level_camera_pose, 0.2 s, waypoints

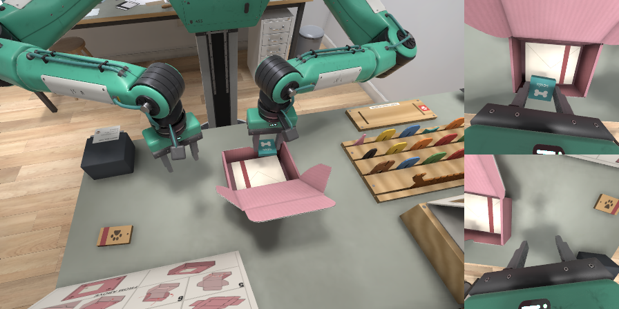R -131 443 309, -1 100 0, -86 -1 -52, 58. L 86 470 376, 0 100 0, -100 1 -8, 49. Base. Camera 579, -1 80 59, 100 2 0
R467611327499600500414499448058 L522617344500600500400501492049 B500500500

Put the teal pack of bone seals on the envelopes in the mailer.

L511619336500600500401500484044
